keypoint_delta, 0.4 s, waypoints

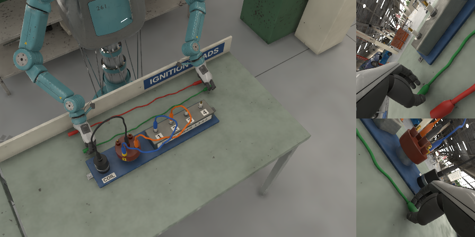R -384 1374 719, -16 97 -19, 57 -7 -82, 21, tips 14 29 125, 21 67 125, 4 63 126. L 172 1359 1072, 24 97 8, -55 7 83, 26, tips 15 -26 125, 22 -67 126, 4 -68 125. Base. Camera 1390, 1 84 54, 100 -2 0

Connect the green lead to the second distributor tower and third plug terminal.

R504506497503498497493499506t501506500i500500500m500500499 L498517499510498485491501512t500492500i500511500m500508500 B500500500
